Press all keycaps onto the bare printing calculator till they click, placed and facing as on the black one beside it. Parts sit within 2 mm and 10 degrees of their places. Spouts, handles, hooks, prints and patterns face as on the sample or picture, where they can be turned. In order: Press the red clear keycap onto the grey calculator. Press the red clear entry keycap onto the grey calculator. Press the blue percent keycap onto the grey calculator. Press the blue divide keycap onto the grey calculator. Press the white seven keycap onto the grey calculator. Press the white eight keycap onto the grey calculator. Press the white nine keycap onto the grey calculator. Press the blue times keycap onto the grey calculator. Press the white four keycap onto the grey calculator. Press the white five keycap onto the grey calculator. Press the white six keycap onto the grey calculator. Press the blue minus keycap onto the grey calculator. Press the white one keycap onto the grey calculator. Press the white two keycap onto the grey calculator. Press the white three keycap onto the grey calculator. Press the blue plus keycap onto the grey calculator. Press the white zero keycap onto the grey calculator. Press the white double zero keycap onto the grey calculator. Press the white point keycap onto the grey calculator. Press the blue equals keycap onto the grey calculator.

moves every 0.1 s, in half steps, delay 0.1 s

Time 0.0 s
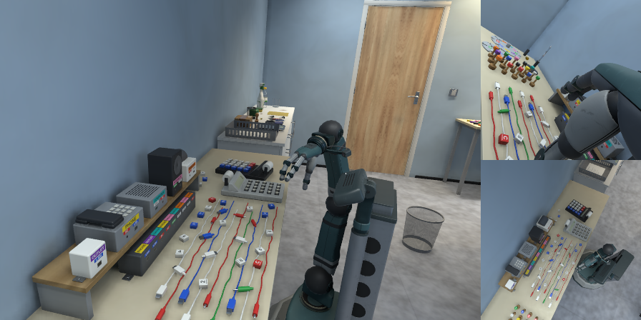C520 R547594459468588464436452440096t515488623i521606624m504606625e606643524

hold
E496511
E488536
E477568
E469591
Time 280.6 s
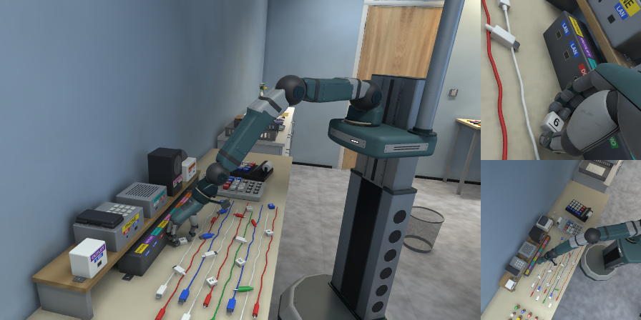C520 R461646455494600503414496449023t515524625i524563626m507561625e542531499

R495502505498504498500t500505500i500493500m499494500
Rt500502499i500498499m500499499
Rt500507499i500498499m500498499
Rt501511497i499497498m499498498
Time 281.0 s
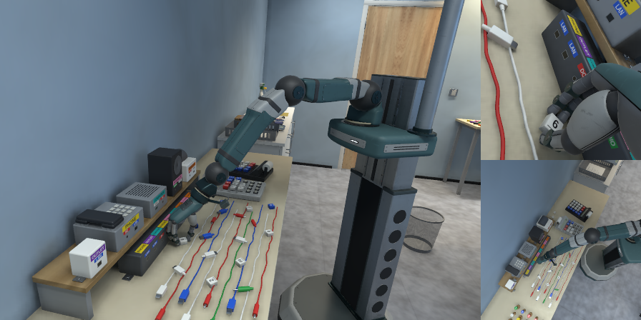C520 R461646455494600503414496449020t515524625i524560626m507558625e542531499

R497500506t501512497m499497498
R499486508t501513497i499494498m499496498
R502466514t500511498m499495498
R512438536498506500500
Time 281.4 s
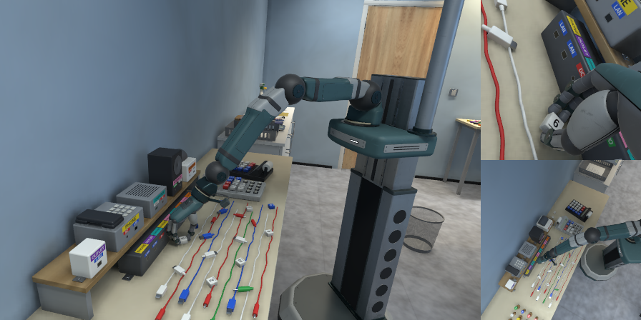C520 R461643456494600503414497450019t515526624i524560625m507559625e542528499

R524424565498508502500
R538444589497512504500
R548472607497514504500
R551492613499516504500
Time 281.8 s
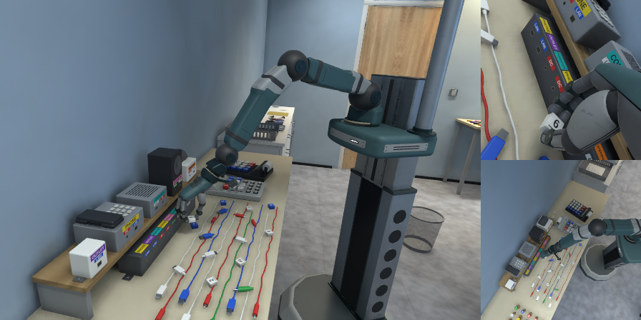C520 R469632472492600501410493457019t515526625i524560625m506559625e543509506

R550498615499516504500
R550500615500516502500
R551500613500518502500
R551500613499518504500
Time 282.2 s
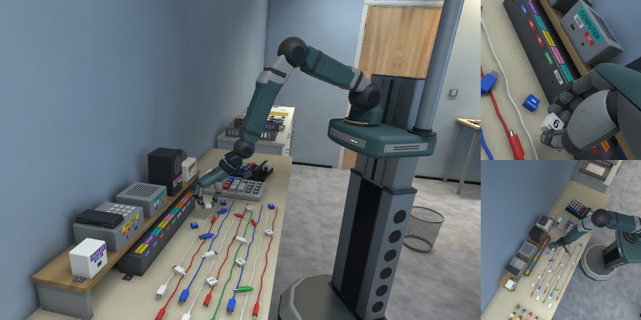C520 R479632496489599502406490468019t515526625i524560625m506559625e543500516

R551500613499520504500
R551500613499520504500
R549500611499522504500
R549502613501522504500
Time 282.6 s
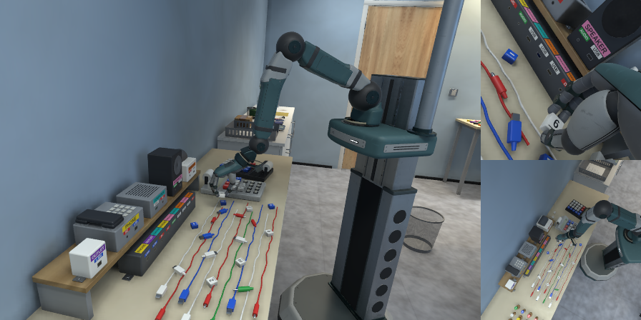C520 R490631519486599503402486483019t515526625i524560625m506559625e542497528

R551502613501524504500
R551500611501526504500
R549500611501526506500
R549500611501528504500
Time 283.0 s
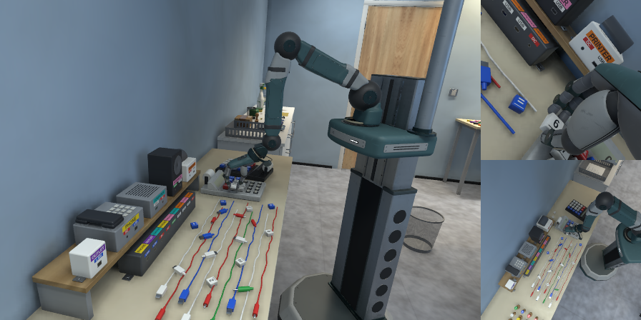C520 R501631542482598506402482501019t515526625i524560625m506559625e542496542

R549500609501528504500
R542500590501524504500
R532504568502518502500
R516512539502510500500t502510498i499496499
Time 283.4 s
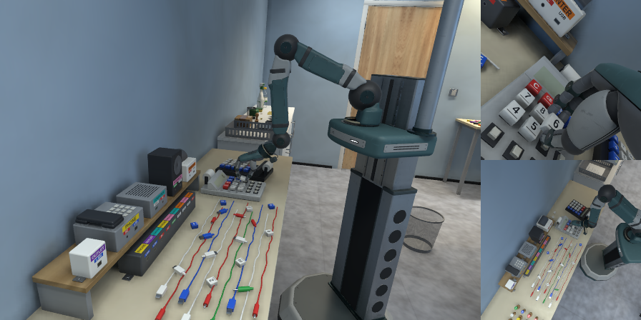C520 R509632560481598509404480518019t515526625i524560625m506559625e543498555

R505520517t502509498m500496499
R501516506
Rt501509498
hold
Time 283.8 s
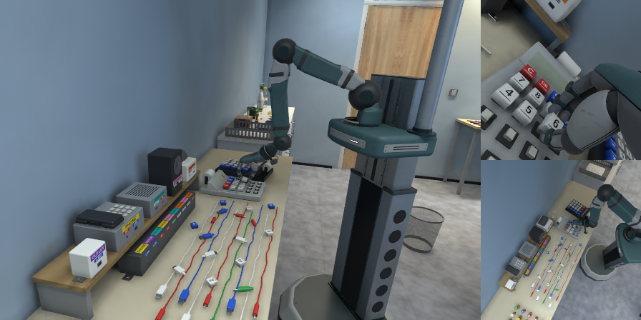C520 R510635563481598510404480519019t516526625i523561626m506559626e542501557

hold
R499502496509490497500
R497506491517482497500
R497510493512486498500
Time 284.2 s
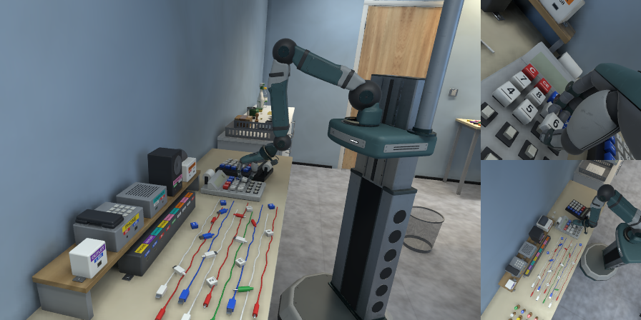C520 R510635562482597515403480511019t516526625i523561626m506559626e542501556

R498514498506494499500
R500512500
R500508500
hold
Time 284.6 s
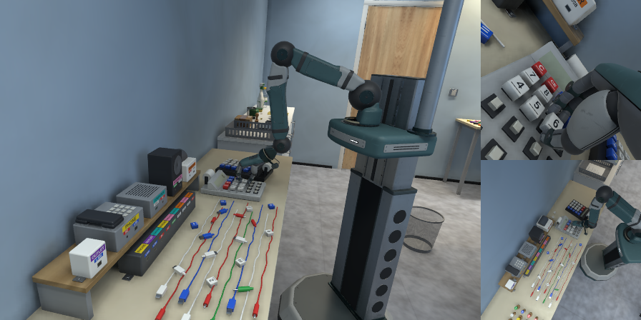C520 R510637562482597517402480508019t516526625i523561626m506559626e541504556

hold
hold
R502500500500500502500t500504499i500498499m500498499
R502500498501500504500t501500500i500499500m500499500
R502500498501500504500t500498500i500502500m500502500
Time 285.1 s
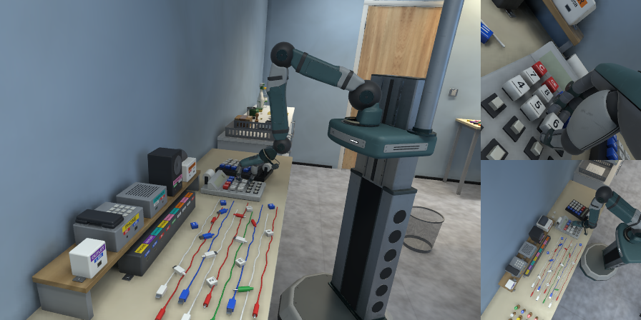C520 R510638562480597517403479508020t515525625i524561626m506559626e541504556

R500500500501500504500t500496500i500505500m500505500
R500496500t500491499i500512499m500513499
R502492500498502500500i500511500m500513500
R508490499491506492500t500492500i500510500m500509500
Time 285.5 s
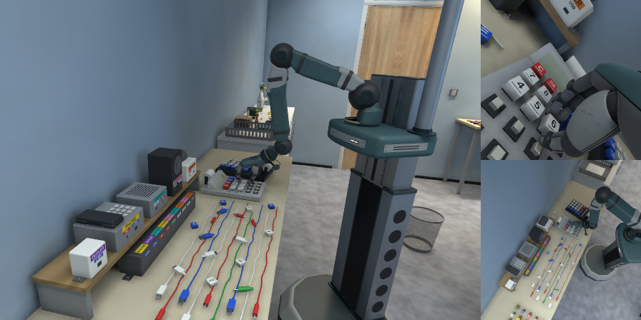C520 R510637562479596517403477508035t515520624i524570625m506570625e541504556

R516490499484512483500i500503500m500503500
R524490500478518476500
R526490500474522472500t500504500i500499500
R518500499481516479500t500506500
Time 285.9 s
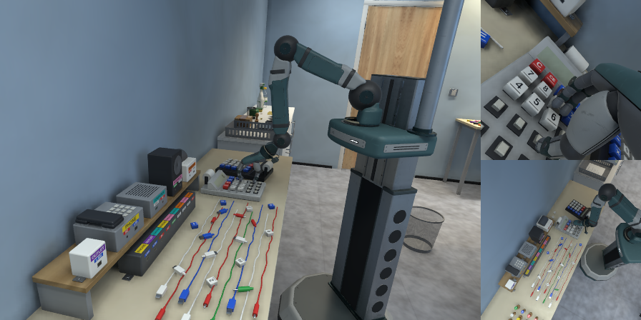C520 R515635561495600504403495523042t515515624i524573625m506573626e545496557

R508510499491508491500
R502522500
R502528500
R504532501m500501501
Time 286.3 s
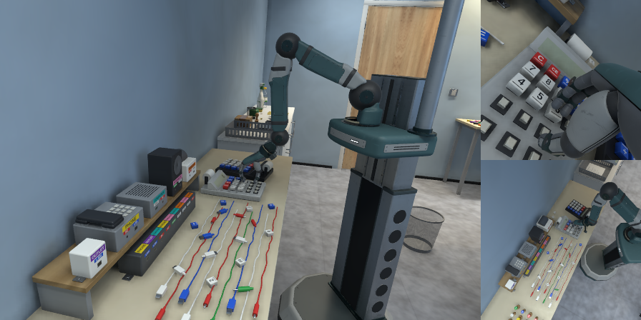C520 R516636561498600500404498526035t516521624i523571624m506571624e544496557

R504534501
Ri501503502m500503502
R508528499
R508516499i501505503m500505503
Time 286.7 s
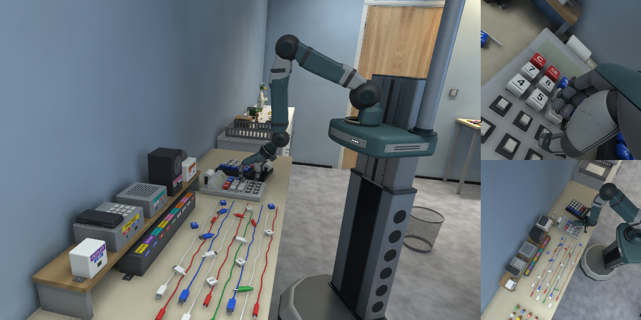C520 R515637561496600501404496526034t515521624i523570624m506570624e544497557

R508502501i501505503m500505503
R506492501
R502488502m500503502
R500488502i500500499m501500500
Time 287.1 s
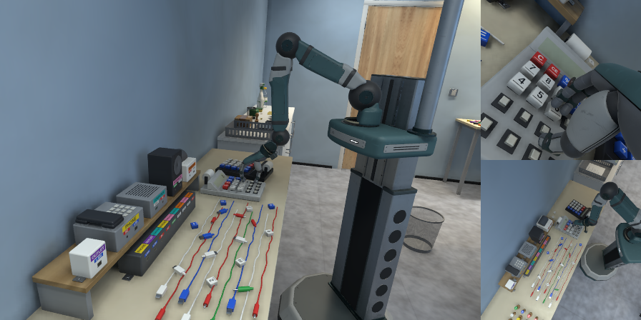C520 R516635561499600500404499526039t515521624i524575627m506575627e546494557

Ri500498499m500498499
hold
hold
R494488489500496500500t500494500i499505499m500505499
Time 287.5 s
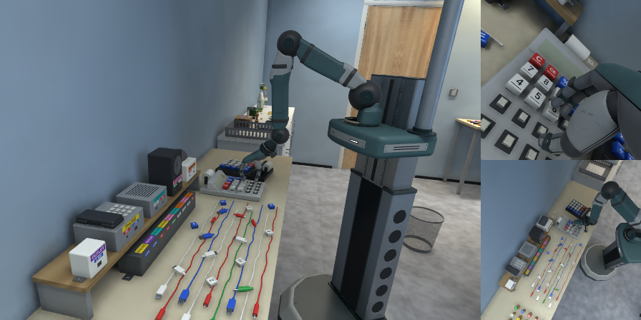C520 R516634561500600500403500526037t515521624i524573626m506573626e546493557

R484478473500490500500
R465484442502480500500
R447494414502472500500i500502500
R438500395502468500500
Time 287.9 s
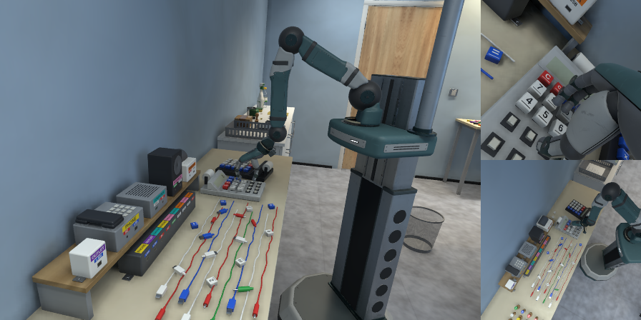C520 R509631550500600501401499513048t515515624i523578625m507578625e546491548

R435500388502466500500
R436500384502468502500
R434500384502470502500
R434502384502470502500
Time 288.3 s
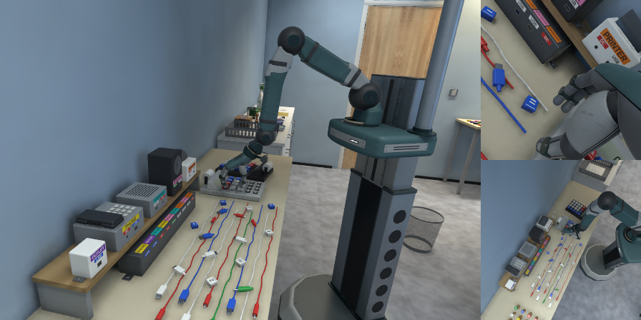C520 R495631527498600503401499489048t515515624i524579625m507578625e544493533

R436500384504472503500
R436500382502474502500
R436500384502476502500
R436500384502476502500
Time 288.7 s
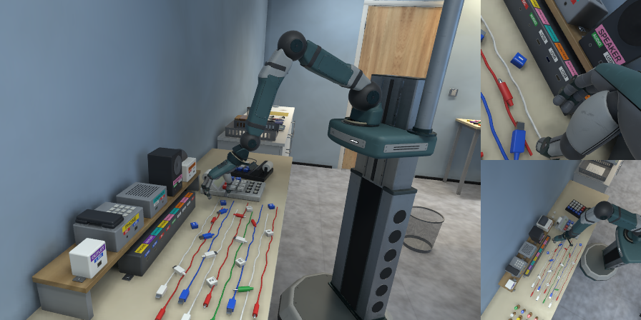C520 R481631503497600505405498470048t515515624i524579625m507578625e543498520

R437504389502478502500
R446526404501482504500
R457546424501486504500
R475552453
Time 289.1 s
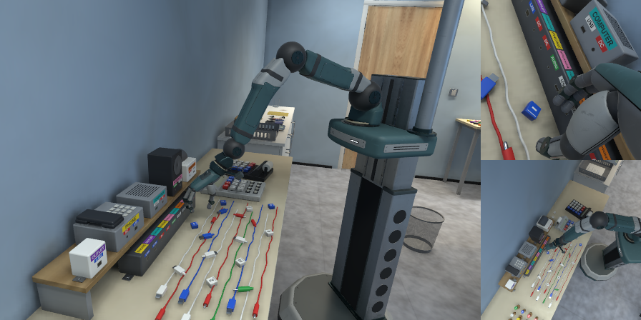C520 R469636483494600507410498457048t515515624i524579625m507578625e541510510

R491542480
R499524496
R500510502
Rm499502501
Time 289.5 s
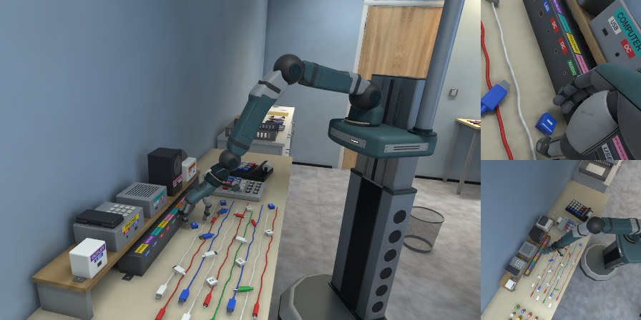C520 R468642480493600506410496456048t515515624i524579625m507577625e540515509

hold
R497504504t500506500i500495500m499496500
R495510505t500505500m500495500
R491520507t500505500m500494500
R491522507t500504500i500496500m500495500
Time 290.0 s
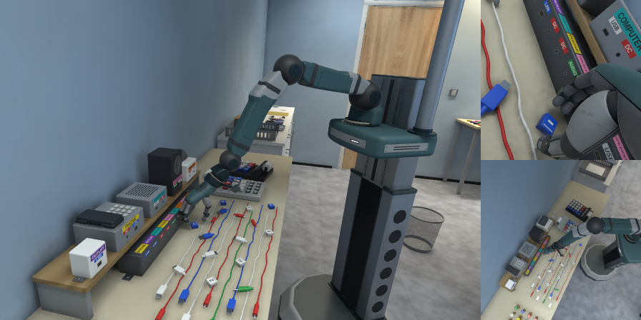C520 R468643480493600506411496455039t515519624i524574625m507573625e539517509

R493520505t500504500i500496500m499495500
R493514505t500504500i500496500m499495500
Rt500504500i500496500m499495500
R495502503t499504500i500496500m500495500
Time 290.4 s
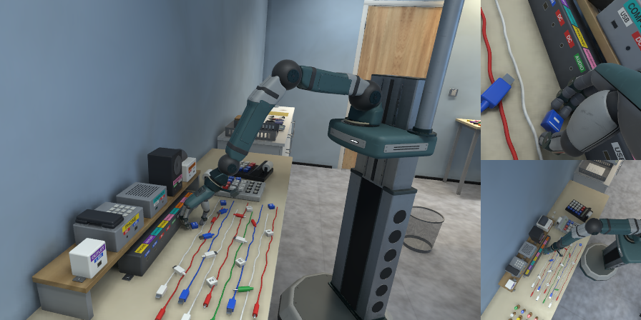C520 R467646480493600506411496455029t516523624i524570625m507565625e539520509

Rt499505500i500496500m500495500
Rt500505500i500496500m500495500
Rt500500499i500496500m499500500
Ri500496500
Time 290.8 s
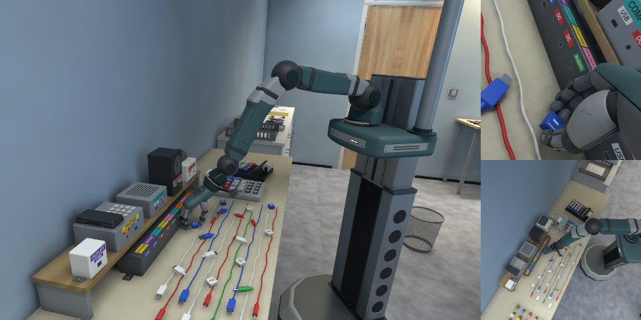C520 R467646480493600506410497456021t515527625i524565625m507561626e539520509

Ri500496500m500501499
Ri500496500
R498500502t500500501i500495500
Rt500504500i500500499m500499500
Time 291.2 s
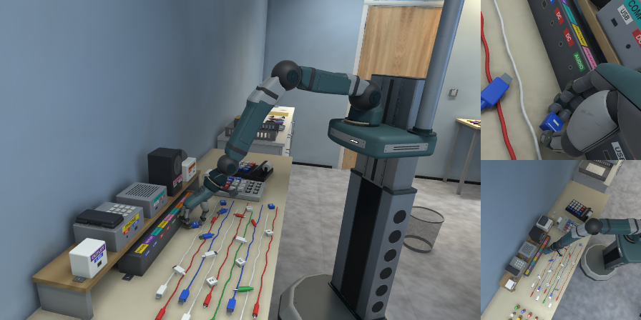C520 R467646480493600506410497456021t515525624i524561625m507561625e539520509

Rt501508499i500499499m500497499
Rt501511498i499499499
Rt501508498
Rt501508498i499496499m499497499
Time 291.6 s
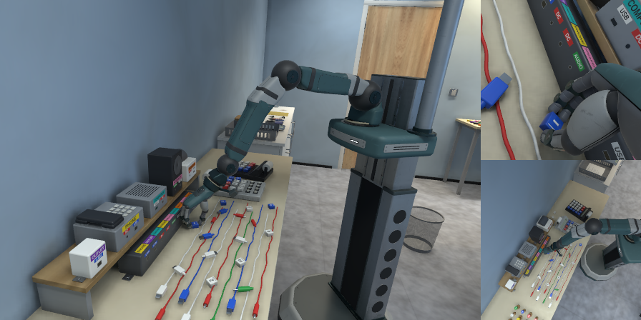C520 R467646480493600506410497456019t515527624i524562625m507560625e539520509

R500498500
R501482504
R506460513500502500500
R520436540500506502500
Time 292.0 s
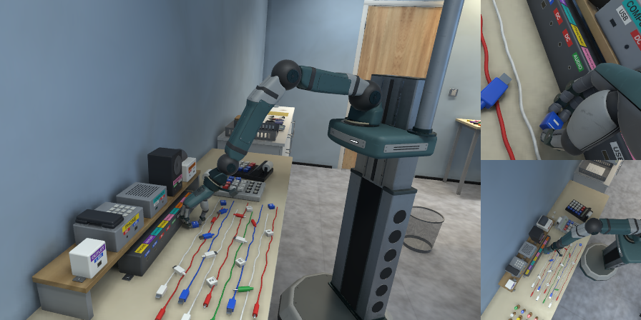C520 R467644481493600506410497456019t516527624i523562625m506560625e539516510

R535428570498510502500t500506499i500497499
R548448595497514504500t500505499i500498499m500498499
R553480610499518506500t500506499i500497499
R556498616499520506500t500508498m500497499
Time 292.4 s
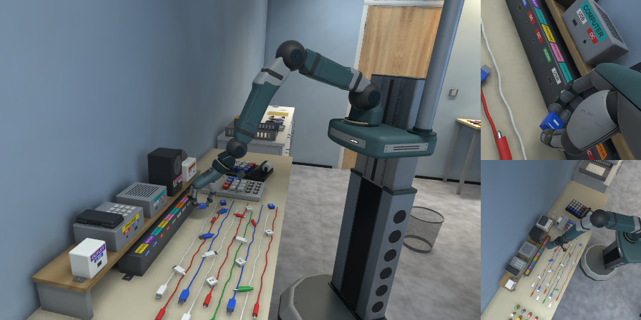C520 R475632496491599506407493464020t516526624i524562625m506560625e542501518

R558500619499520504500
R558500619499522504500t500509498i499495499m500495499
R558500619499524506500
R556502618501524506500m500495498
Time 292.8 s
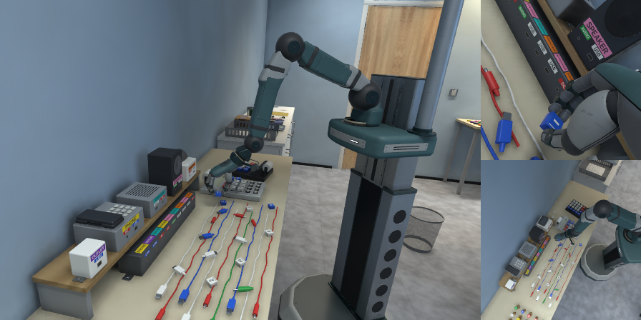C520 R487632521487599506403489480019t515527624i524562625m506560625e542496531

R556502618501524506500
R558500619501526504500
R558500619501528504500
R558500619501530506500
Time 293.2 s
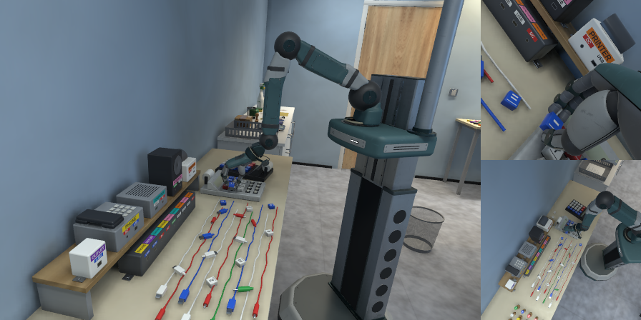C520 R499631545485598509401485498019t515527624i524561625m506560625e543496546

R557502614503530507500
R549502599503526505500
R538502577502520502500
R523512546502512502500
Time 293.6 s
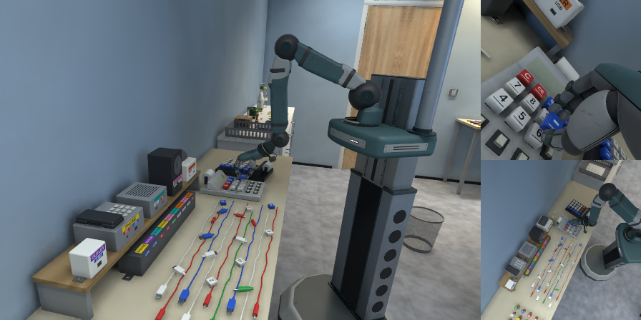C520 R510632567483598513404480518019t515527624i524561625m506560625e545497560

R509522522t501508498i500497499
R501516508t501506499i500498500m500497499
hold
R502500500500500500500
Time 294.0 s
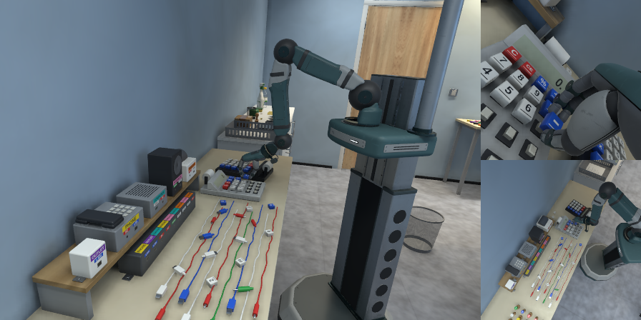C520 R512635571482597515404480521019t515526624i524562625m506560625e544501562

hold
R500500500502498498500
R497502495509490497500
R495504491515482494500
